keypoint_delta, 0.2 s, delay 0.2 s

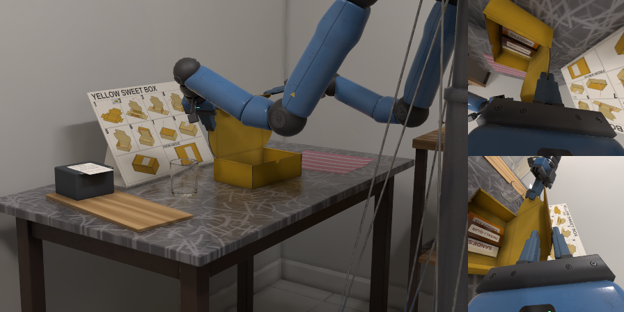R 114 288 2190, -90 17 -40, -29 -92 27, 28. L -66 346 2036, 26 75 61, -93 2 37, 2. Base. Camera 1271, 0 21 98, 100 -1 0

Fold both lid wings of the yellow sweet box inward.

R524491520509520494501496491 L500501500504499499496499502 B500500500
